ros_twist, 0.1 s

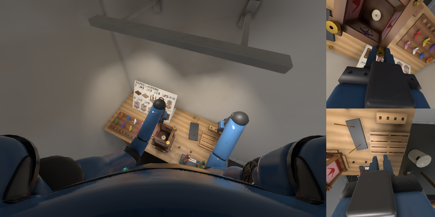R 369 -392 257, 9 -6 -99, -22 -98 3, 18. L 461 23 211, 0 0 -100, 7 100 0, 25. Base. Camera 100 0 965, 54 0 -84, 0 -100 0

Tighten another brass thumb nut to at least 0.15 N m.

right_twist: {linear: {x: 0.000, y: 0.000, z: 0.000}, angular: {x: 0.00, y: 0.00, z: 0.00}}
right_gripper: {position: 0.018}
left_twist: {linear: {x: 0.000, y: 0.000, z: 0.000}, angular: {x: 0.01, y: 0.00, z: -0.23}}
left_gripper: {position: 0.040}
cmd_vel: {linear: {x: 0.000, y: 0.000}, angular: {z: 0.00}}
